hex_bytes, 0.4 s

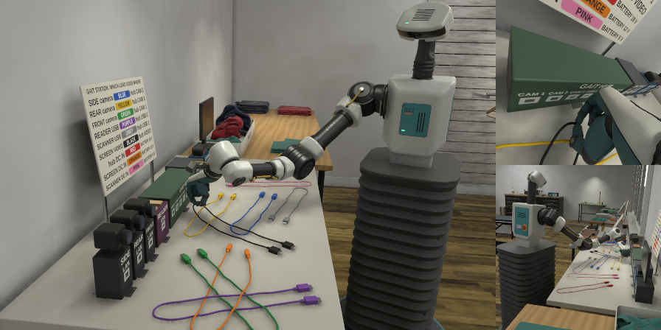R -155 486 1163, -6 100 0, -67 -4 75, 0, tips 18 35 106, 20 49 107, 6 45 63, -10 41 56, -22 42 51. Base. Camera 1325, 1 28 96, 100 -2 0

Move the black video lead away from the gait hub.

81C83B4846D893777AFF98008008008008008008008008008018167F9800800800800800800
